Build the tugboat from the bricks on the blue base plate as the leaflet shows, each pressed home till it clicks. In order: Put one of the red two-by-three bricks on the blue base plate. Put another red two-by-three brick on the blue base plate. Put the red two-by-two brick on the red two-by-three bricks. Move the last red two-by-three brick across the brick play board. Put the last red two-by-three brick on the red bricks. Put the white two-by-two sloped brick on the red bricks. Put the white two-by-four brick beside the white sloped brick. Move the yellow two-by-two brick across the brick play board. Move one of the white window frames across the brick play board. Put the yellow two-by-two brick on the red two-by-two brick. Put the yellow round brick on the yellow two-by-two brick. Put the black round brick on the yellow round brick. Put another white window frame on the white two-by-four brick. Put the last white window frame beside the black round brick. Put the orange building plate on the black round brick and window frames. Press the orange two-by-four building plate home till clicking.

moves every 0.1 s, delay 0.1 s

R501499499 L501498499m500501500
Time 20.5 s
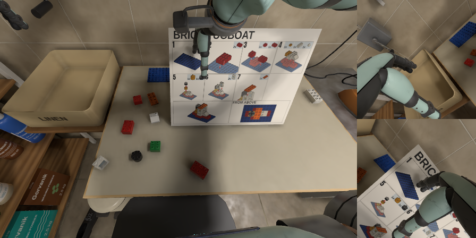C557 R514553326500600500490500599080t513490603i518589604m503590605e591513298 L430530307500600500510500401081t513510603i518411604m503411605e374519250

L503503499500503500500t500494501i500506501m500506500
L505510499500509500500t500489501i500511501m500512500
L509520500500516500500t500489501i500512501m500512500
L513529500500523500500t500495500i500504500m500505500
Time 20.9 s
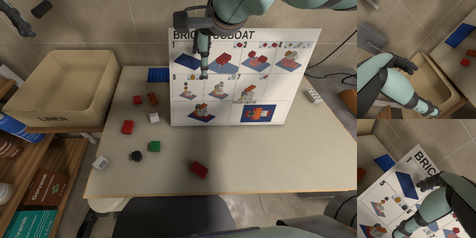C557 R514553326500600500490500599080t513490603i518589604m503590605e591513298 L431534307500600500501500400071t513503605i518420606m504419605e373521250

L515534500500527500500t500496500i500504500m500505500
L515536501500528500500t500496500i500502500m500501500
L515536501500528500500t500486500i500509500m500505500
Re500502501 L515535500500528500500t500498500i500501500m500501500e497534509
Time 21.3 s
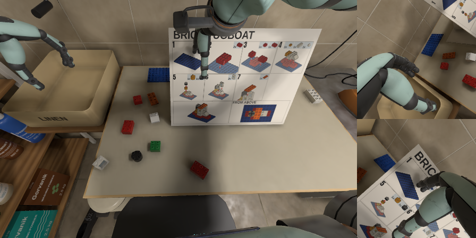C557 R514553326500600500490500599080t513490603i518589604m503590605e591513298 L438550308500600500461499408060t513497605i518425606m504424605e370531249

L516535500500528499500t500490500i500506500m500505500
L516536501500528499500t500505500i500497500m500499500
L515536501500528500500m500499500
L515536500501528500500
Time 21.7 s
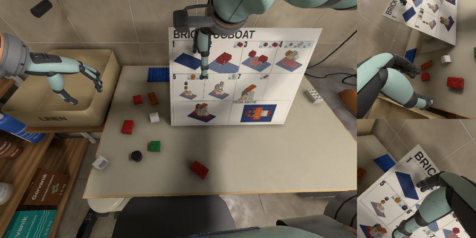C557 R514552326500600500490500599080t513490603i518589604m503590605e591513298 L444566308500600500426500433052t513491605i518428606m504427605e370546253

L516536500501528500500
L516535501500528501500e516539519
L515535501500528501500e518537518
L515535500500528500500e519533516
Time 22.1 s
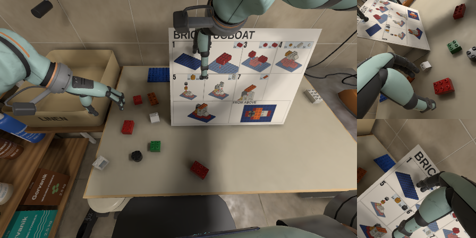C557 R514553326500600500490500599080t513490603i518589604m503590605e591514298 L451583309500600500405500470058t513496605i518426606m504425605e375563261

L513529500500524500500
L510521500501517500500
L506512499501510500500
L503503498
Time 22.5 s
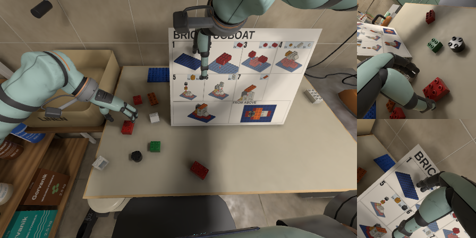C557 R514553326500600500490500599080t513490603i518589604m503590605e591513298 L456595309500600500400500502058t513496605i518426606m504425605e382574266

hold
hold
L500498500500500500500
hold
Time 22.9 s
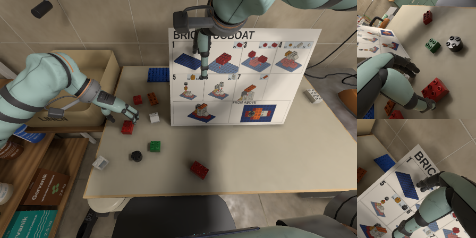C557 R514553326500600500490500599080t513490603i518589604m503590605e591513298 L456596309500600500400500503058t513496605i518426606m504425605e382575267

L500500499t500498500i500502500m500503500
L500505499t500496500i500503500m500505500
L500511499i500503500m500505500
L501514499t500496500i500504500m500505500
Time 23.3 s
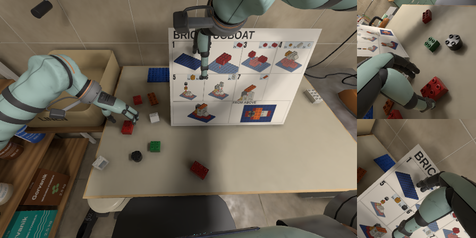C557 R514553326500600500490500599080t513490603i518589604m503590605e591513298 L456597309500600500400500504055t513494605i518427606m504428605e382576266

L501515500t500496500i500504500m500505500
L500514500i500504500m500505500
L500511499t500496500i500504500m500505500
L501505498t500496500i500505500m500505500
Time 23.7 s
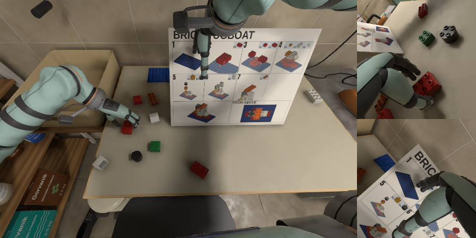C557 R514553326500600500490500599080t513490603i518589604m503590605e591513298 L456605310500600500400500504044t513490605i518432606m504434605e383580264

Lt500496500i500505500m500505500
Lt500496500i500506500m500505500
Lt500496500i500506500m500505500
Lt500495500i500506500m500505500
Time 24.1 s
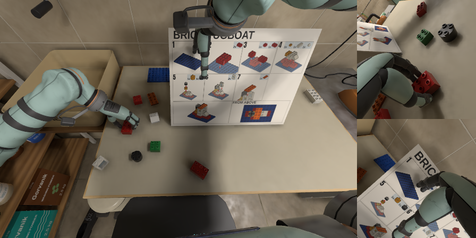C557 R514553326500600500490500599080t513490603i518589604m503590605e591513298 L456606309500600500400500503033t513485605i518438606m504440605e383581264

Lt500495500i500507500m500505500
Lt499500500i500507500m500500499
Lt500495499i500504499m500502499
L500498499t501487497i500506497m500503498
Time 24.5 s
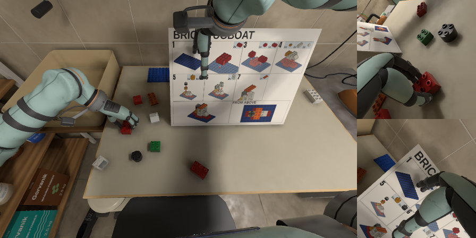C557 R514553326500600500490500599080t513490603i518589604m503590605e591513298 L456605309500600500400500503029t513485605i518444606m504443605e383581264

Lt502480495i500509496m500506498
hold
L501498499i499511497
hold
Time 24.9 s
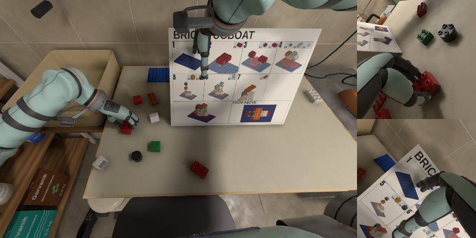C557 R514553326500600500490500599080t513490603i518589604m503590605e591513298 L456605309500600500400500503027t513482604i518443605m504443605e383581264

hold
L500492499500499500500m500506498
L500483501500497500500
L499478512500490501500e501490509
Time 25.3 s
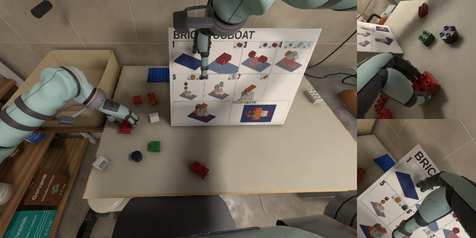C557 R514553326500600500490500599080t513490603i518589604m503590605e591513298 L456603310500600500400500502027t513482604i517443605m503443605e383580264

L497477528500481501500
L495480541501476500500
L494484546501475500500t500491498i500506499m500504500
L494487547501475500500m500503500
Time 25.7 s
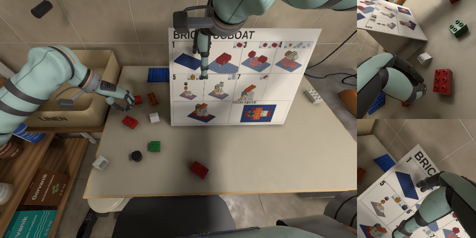C557 R514553326500600500490500599080t513490603i518589604m503590605e591513298 L454595324500600500404500474003t514467601i517453602m504449603e384575269

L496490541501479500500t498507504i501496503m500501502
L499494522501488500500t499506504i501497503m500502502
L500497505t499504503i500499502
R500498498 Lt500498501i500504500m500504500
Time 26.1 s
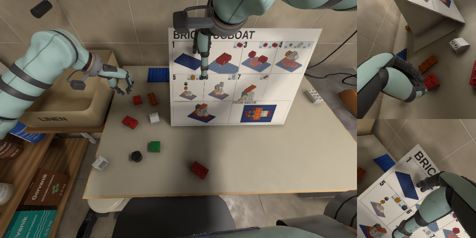C557 R514553326500600500490500599080t513490603i518589604m503590605e591513298 L453592337500600499413500451007t513471604i518451605m503451605e388571275

L500499499t500495500i500506500m500505500
Lt500495500i500505500m500505500
L501499498500499500500t500503500i500498500m500496500
L502499491500494500500t500510500i500488500m500489500
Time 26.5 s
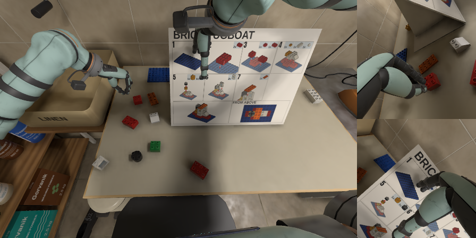C557 R514553326500600500490500599080t513490603i518589604m503590605e591513298 L453592337500600500413500451000t513467605i518456606m503456606e388571275

L503501482500489500500t500515500i500484501m500487500
L505503472500482500500t500518500i500483500m500486500
L507504466500477500500t500519500i500481499m500485500
L507505464500476500500t500516500i500484499m500484500
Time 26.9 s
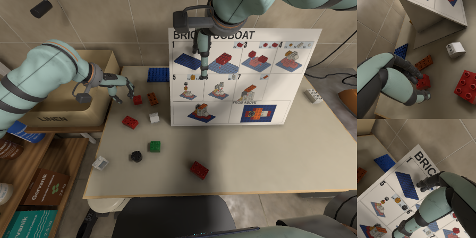C557 R514553326500600500490500599080t513490603i518589604m503590605e591513298 L454593328499600500426500433030t513483605i518440606m503441605e384571270

L507504467500477499500m500487500e493499490
L505503475499482499500
L504502483499488500500
L502500491
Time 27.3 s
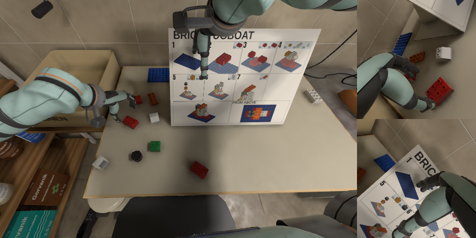C557 R514553326500600500490500599080t513490603i518589604m503590605e591513299 L457595317500600501448501415057t513495605i518426605m503426605e380570266

L501499497
hold
L501498499500500500500
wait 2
L500505500500499500500t500498500i500503500m500503500
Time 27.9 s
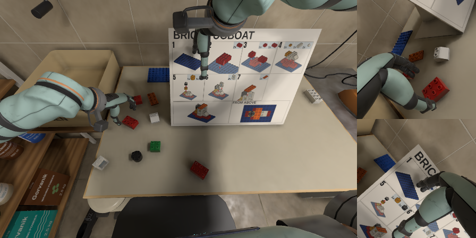C557 R514553326500600500490500599080t513490603i518589604m503590605e591513298 L457596315500600500452500412058t513496605i518426605m503425605e380569266

L501511500t500496500i500505500m500505500
L501514499i500505500m500505500
L500515499t500496500i500505500m500505500
L500514499t500496500i500505500m500505500
